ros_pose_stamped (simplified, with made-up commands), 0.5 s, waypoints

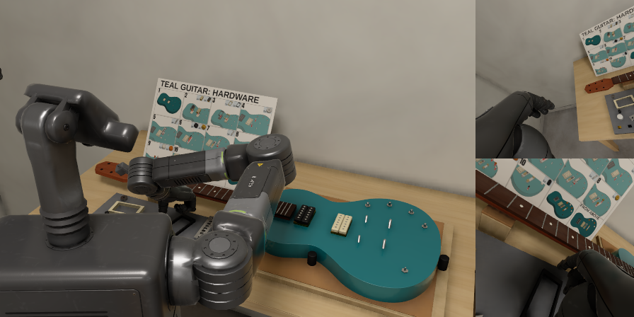R 493 -78 31, 0 0 -100, 80 -60 0, 71, tips 15 -12 123, 16 105 124, 7 44 74, -10 40 66, -22 39 59. L 389 270 460, 1 -1 -100, -100 0 -1, 96, tips 15 12 123, 21 -106 124, 4 -106 125, -13 -107 122, -28 -104 102. Base. Camera -529 -263 817, 86 2 -51, 1 -100 -2
right_pose: {position: {x: 0.4933, y: -0.0777, z: 0.0308}, orientation: {x: 0.894, y: 0.447, z: 0.001, w: 0.001}}
right_gripper: {position: 0.0711}
right_thumb: {thumb_x: 0.0155, thumb_y: -0.0116, thumb_z: 0.1232}
right_index: {index_x: 0.0156, index_y: 0.1054, index_z: 0.1238}
right_middle: {middle_x: 0.0066, middle_y: 0.0436, middle_z: 0.0743}
right_ring: {ring_x: -0.0098, ring_y: 0.0404, ring_z: 0.0661}
right_little: {little_x: -0.0215, little_y: 0.0393, little_z: 0.0595}
left_pose: {position: {x: 0.3895, y: 0.2705, z: 0.4597}, orientation: {x: 0.707, y: -0.707, z: 0.005, w: 0.001}}
left_gripper: {position: 0.0960}
left_thumb: {thumb_x: 0.0150, thumb_y: 0.0120, thumb_z: 0.1231}
left_index: {index_x: 0.0211, index_y: -0.1057, index_z: 0.1242}
left_middle: {middle_x: 0.0040, middle_y: -0.1062, middle_z: 0.1253}
left_ring: {ring_x: -0.0126, ring_y: -0.1069, ring_z: 0.1215}
left_little: {little_x: -0.0282, little_y: -0.1044, little_z: 0.1022}
base: {forward: 0.0000, left: 0.0000, turn_left: 0.000}

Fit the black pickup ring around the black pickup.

right_pose: {position: {x: 0.4930, y: -0.0792, z: 0.0120}, orientation: {x: 0.894, y: 0.448, z: 0.001, w: 0.001}}
right_gripper: {position: 0.0714}
right_thumb: {thumb_x: 0.0155, thumb_y: -0.0119, thumb_z: 0.1233}
right_index: {index_x: 0.0162, index_y: 0.1048, index_z: 0.1243}
right_middle: {middle_x: 0.0066, middle_y: 0.0436, middle_z: 0.0742}
right_ring: {ring_x: -0.0099, ring_y: 0.0404, ring_z: 0.0662}
right_little: {little_x: -0.0215, little_y: 0.0386, little_z: 0.0596}
base: {forward: 0.0001, left: 0.0001, turn_left: 0.000}
